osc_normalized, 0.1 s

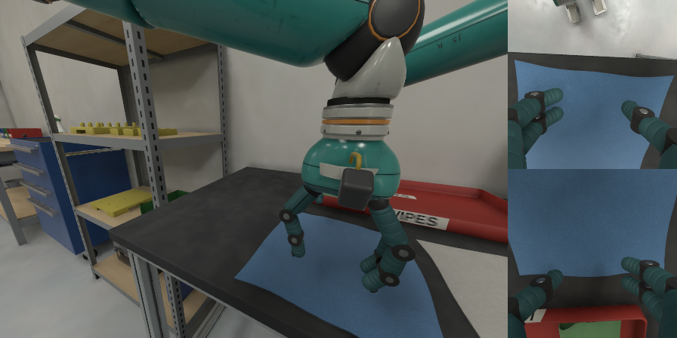R 557 -148 74, 0 1 -100, 40 92 1, 63, tips 0 -41 145, 12 39 147, -12 40 146. L 384 -73 74, 0 1 -100, 37 93 1, 63, tips 0 41 146, 12 -40 147, -12 -40 146. Base. Head 5 15. Camera 201 8 234, 96 8 -26, 9 -100 0

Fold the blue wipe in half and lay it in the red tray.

[-0.003, -0.003, -0.035, 0.000, 0.000, 0.000, -0.02, 0.000, 0.000, 0.000, 0.000, 0.000, 0.000, 0.000, 0.000, 0.000, 0.003, 0.001, -0.029, 0.000, 0.000, 0.000, -0.01, 0.000, 0.000, 0.000, 0.000, 0.000, 0.000, 0.000, 0.000, 0.000, 0.000, 0.000, 0.000, 0.000, 0.000]
